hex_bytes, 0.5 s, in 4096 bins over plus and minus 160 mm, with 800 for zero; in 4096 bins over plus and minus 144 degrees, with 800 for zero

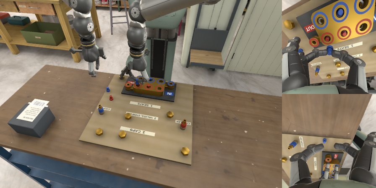R -228 496 649, 0 100 4, 4 -4 100, 24, tips 0 -22 129, 23 100 131, 0 20 131, -23 103 129. L -30 518 599, -4 100 2, 79 4 -61, 7, tips 0 15 128, 23 -81 144, 0 -10 130, -23 -80 144. Base. Camera 618, -1 71 70, 100 2 0

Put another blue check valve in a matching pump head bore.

800800800800800800CF9800800800800800800800800800800800800B546D27EB7FB8119C4FFF800800800800800800800800800800800800800800800
